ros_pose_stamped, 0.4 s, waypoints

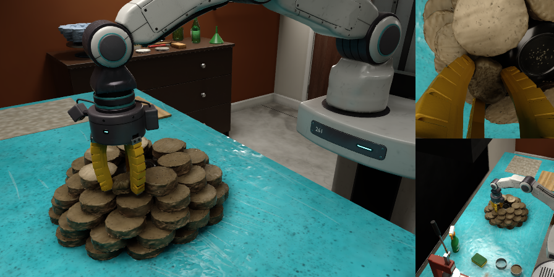R 617 -90 892, 0 0 -100, -71 -70 0, 40. Camera 799 413 1218, -53 -73 -42, -81 59 0
pose: {position: {x: 0.6167, y: -0.0896, z: 0.8922}, orientation: {x: 0.922, y: -0.387, z: -0.002, w: 0.001}}
gripper: {position: 0.0399}

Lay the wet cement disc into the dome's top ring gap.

pose: {position: {x: 0.6173, y: -0.0892, z: 0.8888}, orientation: {x: 0.922, y: -0.387, z: -0.003, w: 0.001}}
gripper: {position: 0.0391}
